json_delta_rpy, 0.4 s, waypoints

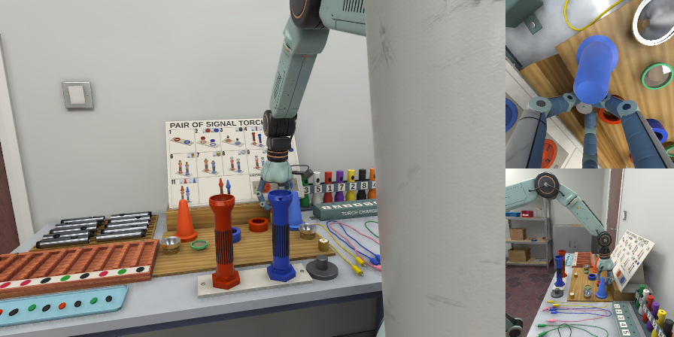R 607 -133 62, 13 -2 -99, -30 95 -6, 18, tips 0 -20 146, 8 4 145, -19 12 146. Base. Camera -134 303 351, 88 -43 -19, -45 -89 -3

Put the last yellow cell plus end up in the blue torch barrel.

{"arm": {"position": {"x": -25.1, "y": 12.9, "z": 59.4}, "grip": 0.02, "thumb": {"thumb_x": 0.0, "thumb_y": 8.9, "thumb_z": -3.5}, "index": {"index_x": -9.4, "index_y": -5.6, "index_z": -6.0}, "middle": {"middle_x": 12.1, "middle_y": -8.5, "middle_z": -6.6}}, "base": {"forward": 0.1, "left": 0.0, "turn_left": 0.0}}
